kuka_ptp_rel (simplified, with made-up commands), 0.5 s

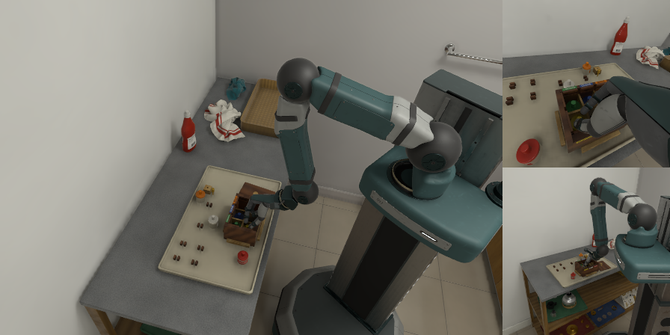R joints 61 69 130 -61 50, 284 -336 80, 53 0 -85, -17 -98 -10, 5, tips 16 33 124, 15 61 126, 6 44 73. Torso joints 771. Base. Camera 810 160 1047, -51 -49 -70, -74 67 6

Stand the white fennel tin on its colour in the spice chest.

PTP_REL {A1 0.48, A2 -7.00, A3 0.35, A4 7.54, A5 -0.80}
GRIP(5.1)
SET_middle({middle_x -0.1, middle_y 0.1, middle_z 1.3})
